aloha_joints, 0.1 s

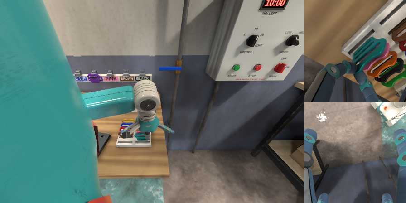R joints 86 42 -48 71 85 -115 -44, 537 -218 520, 0 0 -100, 0 100 0, 126, tips 0 -73 123, 72 0 123, 0 72 123, -72 0 123. L joints -8 27 -20 116 12 -95 -10, 289 334 78, 11 16 -98, -82 57 0, 126, tips 0 101 103, 6 0 122, 0 -98 106, -6 0 122. Torso joints 663. Base. Head 55 35. Camera 126 72 455, 47 67 -57, 82 -57 0
[-0.141, 0.479, -0.354, 2.018, 0.201, -1.664, -0.172, 1.00, 0.000, 0.101, 0.103, 0.006, 0.000, 0.122, 0.000, -0.098, 0.106, -0.006, 0.000, 0.122, 1.509, 0.739, -0.836, 1.234, 1.491, -2.008, -0.776, 1.00, 0.000, -0.073, 0.123, 0.072, 0.000, 0.123, 0.000, 0.072, 0.123, -0.072, 0.000, 0.123, 0.663, 0.000, 0.000, 0.000, 0.958, 0.609]

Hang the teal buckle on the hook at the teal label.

[-0.122, 0.499, -0.318, 2.123, 0.242, -1.783, -0.169, 1.00, 0.000, 0.101, 0.103, -0.011, 0.000, 0.112, 0.000, -0.100, 0.105, 0.011, 0.000, 0.111, 1.509, 0.739, -0.836, 1.234, 1.491, -2.008, -0.776, 1.00, 0.000, -0.073, 0.123, 0.072, 0.000, 0.123, 0.000, 0.072, 0.123, -0.072, 0.000, 0.123, 0.663, 0.000, 0.000, 0.000, 0.958, 0.610]
